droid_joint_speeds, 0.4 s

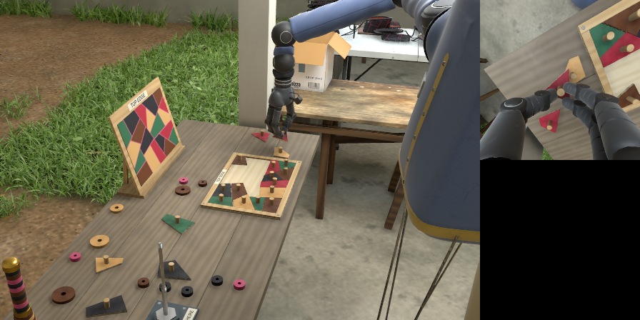R joints 73 88 -94 103 -70 -5 51, 515 -726 79, 0 0 -100, 61 79 0, 8, tips 0 -15 176, 15 15 178, -15 14 178. Torso joints 834. Base. Camera 358 1130 966, 15 -87 -48, -99 -17 0

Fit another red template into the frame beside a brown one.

[0.42, -0.33, -0.40, 0.07, -0.04, -0.04, -1.52, 0.96, 0.000, 0.000, 0.000, 0.000, 0.000, 0.000, 0.000, 0.000, 0.000, -0.002, 0.000, 0.000, 0.001]
